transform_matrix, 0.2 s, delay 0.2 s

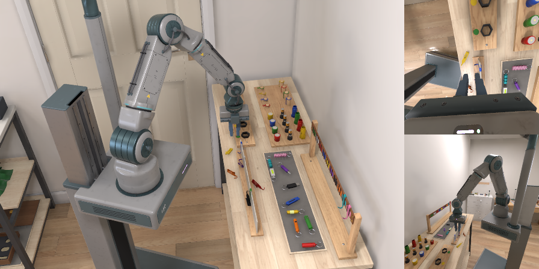R 287 391 128, -1 0 -100, 93 36 -1, 15. Base. Camera 685 -926 1218, -30 73 -62, 94 32 -7
matrix: -0.361 0.932 -0.012 0.287 0.932 0.362 0.004 0.391 0.009 -0.010 -1.000 0.128; gripper: 0.015
base: 0.000 0.000 0.000

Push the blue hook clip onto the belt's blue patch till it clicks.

matrix: -0.372 0.928 -0.011 0.313 0.928 0.372 0.005 0.400 0.009 -0.009 -1.000 0.086
